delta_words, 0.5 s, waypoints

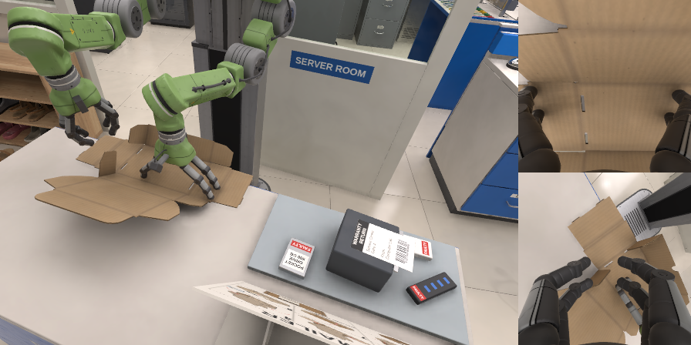R -372 458 613, 6 98 20, 78 -17 61, 38, tips 18 -27 146, 18 27 146, -18 27 146, -18 -27 146. L -172 573 558, 0 100 -1, -94 1 34, 126, tips 18 96 131, 18 -96 132, -18 -96 133, -18 97 132. Base. Camera 573, 4 68 73, 100 -6 0

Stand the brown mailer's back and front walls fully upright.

R right 3 up 2 near 39 tipaway 6 cw 36 tipleft 5 open 2t500499501i500501501m500501501r500499501 L right 2 down 10 away 2 tipright 1t500499502i500500500m500502501r500494503 B500500500
